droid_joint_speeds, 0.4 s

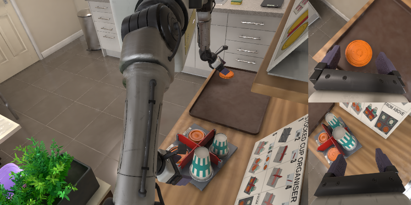R joints 19 67 -122 127 -65 -60 -76, 88 -251 209, 59 38 -71, 54 -84 0, 78. L joints 10 64 -98 63 -72 -44 1, 209 630 57, 70 19 -68, 26 -97 0, 94. Torso joints 651. Base. Camera 190 -671 896, -27 71 -65, 96 26 -11

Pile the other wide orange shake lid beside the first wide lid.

[0.00, 0.00, 0.00, 0.00, 0.00, 0.00, 0.00, 0.17, -0.01, -0.13, 0.00, -0.20, -0.06, 0.02, 0.10, 0.00, 0.000, 0.000, 0.000, 0.000]
